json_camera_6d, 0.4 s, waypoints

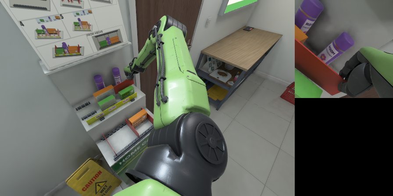R -118 -142 861, 5 47 88, -69 -63 37, 0, tips 15 39 124, 23 52 125, 6 51 124, -10 42 56. Base. Head -62 48. Camera 1645, 0 -67 -74
{"arm": {"position": [-0.118, -0.142, 0.861], "rotation": [-0.727, 0.622, -0.292, -0.685, -0.628, 0.368], "gripper": 0.000, "thumb": [0.015, 0.039, 0.124], "index": [0.023, 0.052, 0.125], "middle": [0.006, 0.051, 0.124], "ring": [-0.010, 0.042, 0.056]}, "base": [0.000, 0.000, 0.000], "head": [-1.081, 0.837]}

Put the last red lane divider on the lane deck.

{"arm": {"position": [-0.118, -0.155, 0.846], "rotation": [-0.729, 0.622, -0.286, -0.682, -0.626, 0.377], "gripper": 0.000, "thumb": [0.017, 0.056, 0.117], "index": [0.022, 0.044, 0.122], "middle": [0.005, 0.043, 0.120], "ring": [-0.010, 0.042, 0.056]}, "base": [0.000, 0.000, 0.000], "head": [-1.079, 0.837]}
